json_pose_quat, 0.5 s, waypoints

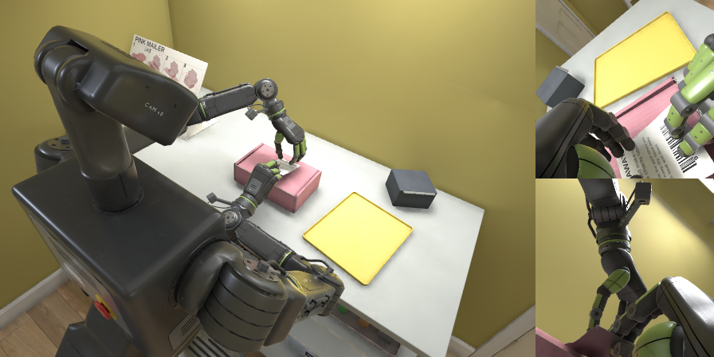R 516 50 928, 95 2 -30, 30 1 95, 0, tips 16 39 124, 24 49 125, 6 52 124, -10 43 56, -22 42 51. L 584 47 935, 0 -1 -100, -9 100 -1, 26, tips 15 -26 125, 21 -67 125, 4 -68 125, -12 -68 122, -28 -70 109. Base. Camera -123 -347 1565, 62 41 -67, 59 -80 7
{"right": {"position": [0.516, 0.050, 0.928], "rotation": [0.413, 0.563, 0.576, 0.424], "gripper": 0.000, "thumb": [0.016, 0.039, 0.124], "index": [0.024, 0.049, 0.125], "middle": [0.006, 0.052, 0.124], "ring": [-0.010, 0.043, 0.056], "little": [-0.022, 0.042, 0.051]}, "left": {"position": [0.584, 0.047, 0.935], "rotation": [0.002, 0.044, -0.999, 0.003], "gripper": 0.026, "thumb": [0.015, -0.026, 0.125], "index": [0.021, -0.067, 0.125], "middle": [0.004, -0.068, 0.125], "ring": [-0.012, -0.068, 0.122], "little": [-0.028, -0.070, 0.109]}, "base": [0.000, 0.000, 0.000]}

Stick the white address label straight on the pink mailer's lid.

{"right": {"position": [0.517, 0.049, 0.927], "rotation": [0.414, 0.563, 0.576, 0.424], "thumb": [0.018, 0.051, 0.120], "index": [0.022, 0.042, 0.122], "middle": [0.006, 0.048, 0.122], "little": [-0.021, 0.041, 0.052]}, "left": {"position": [0.584, 0.046, 0.928]}}
